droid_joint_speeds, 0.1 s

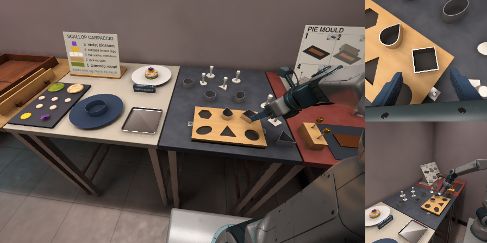R joints -23 -3 -47 121 34 52 -85, 463 -78 78, 40 34 -85, 65 -76 0, 75. Torso joints 354. Base. Camera 3 160 486, 68 8 -72, 12 -99 0

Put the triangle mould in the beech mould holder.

[-0.19, -0.49, -0.41, 0.21, -0.65, -0.08, 0.49, 0.32, -0.003, 0.000, 0.000, 0.00]
